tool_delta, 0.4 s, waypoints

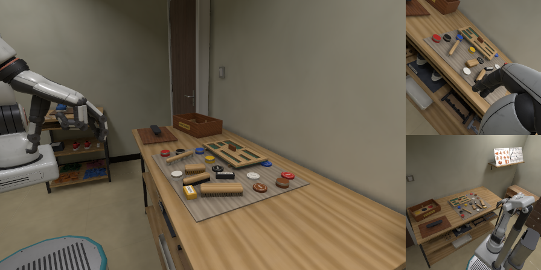R -374 187 547, 0 100 0, 78 0 63, 136, tips 21 -16 175, 34 148 177, 9 149 178, -14 57 94, -31 55 86. Base. Camera 440, 0 29 96, 100 -1 0

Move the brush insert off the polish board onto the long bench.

R500503500500500500500t500500500i500500500m500500500r500500500l501501498 B582507448
